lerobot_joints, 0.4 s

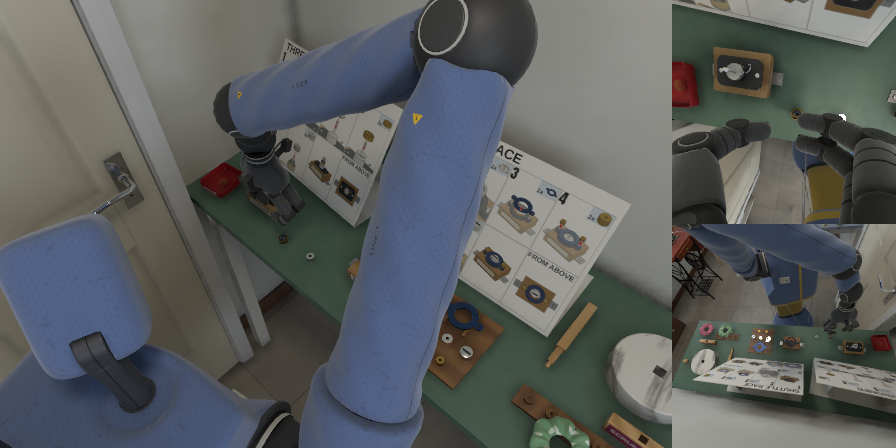R joints 142 6 -117 119 -45 28 -49, 567 150 100, 12 8 -99, -26 -96 -11, 30, tips 0 -27 159, 15 25 160, -15 25 160. Torso joints 456. Base. Camera -47 -351 930, 57 32 -76, 42 -90 -6
{"j1.pos": 142.3, "j2.pos": 5.9, "j3.pos": -116.9, "j4.pos": 119.2, "j5.pos": -44.6, "j6.pos": 27.5, "j7.pos": -48.9, "grip.pos": 19, "thumb_x.pos": 0.0, "thumb_y.pos": -27.0, "thumb_z.pos": 159.1, "index_x.pos": 15.2, "index_y.pos": 25.1, "index_z.pos": 159.9, "middle_x.pos": -15.2, "middle_y.pos": 25.1, "middle_z.pos": 160.4, "t1.pos": 455.8, "forward.pos": 0.0, "left.pos": 0.0, "turn_left.pos": 0.0}

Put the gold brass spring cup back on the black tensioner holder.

{"j1.pos": 140.2, "j2.pos": 3.9, "j3.pos": -118.2, "j4.pos": 117.7, "j5.pos": -45.9, "j6.pos": 33.1, "j7.pos": -51.0, "grip.pos": 19, "thumb_x.pos": 0.0, "thumb_y.pos": -26.9, "thumb_z.pos": 159.1, "index_x.pos": 15.2, "index_y.pos": 24.8, "index_z.pos": 159.8, "middle_x.pos": -15.2, "middle_y.pos": 25.1, "middle_z.pos": 160.3, "t1.pos": 455.8, "forward.pos": 0.0, "left.pos": 0.0, "turn_left.pos": 0.0}
